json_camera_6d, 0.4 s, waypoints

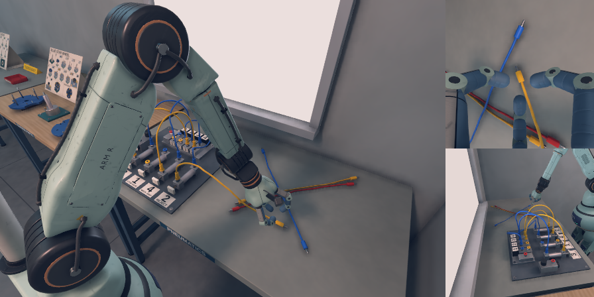R 165 201 723, 54 73 42, -84 47 27, 30, tips 0 -23 133, 20 12 132, -20 12 132. Base. Camera 693, -1 -80 -60
{"arm": {"position": [0.165, 0.201, 0.723], "rotation": [0.001, 0.503, -0.865, -0.843, 0.466, 0.270], "gripper": 0.030, "thumb": [0.000, -0.023, 0.133], "index": [0.020, 0.012, 0.132], "middle": [-0.020, 0.012, 0.132]}, "base": [0.000, 0.000, 0.000]}

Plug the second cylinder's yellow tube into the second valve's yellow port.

{"arm": {"position": [0.153, 0.200, 0.737], "rotation": [-0.457, 0.530, -0.714, -0.744, 0.212, 0.634], "gripper": 0.030, "thumb": [0.000, -0.023, 0.133], "index": [0.020, 0.012, 0.132], "middle": [-0.020, 0.012, 0.133]}, "base": [0.000, 0.000, 0.000]}
